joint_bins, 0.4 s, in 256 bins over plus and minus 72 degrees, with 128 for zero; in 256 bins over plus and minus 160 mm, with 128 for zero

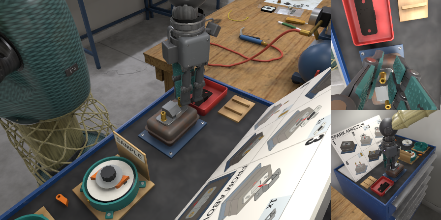R joints 157 6 18 100 -14 -59 151, 717 -110 92, 1 0 -100, 77 -63 1, 19. Torso joints 484. Camera 894 -516 438, -38 64 -67, 88 47 -5

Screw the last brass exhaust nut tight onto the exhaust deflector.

123 145 146 132 104 122 67 33 129
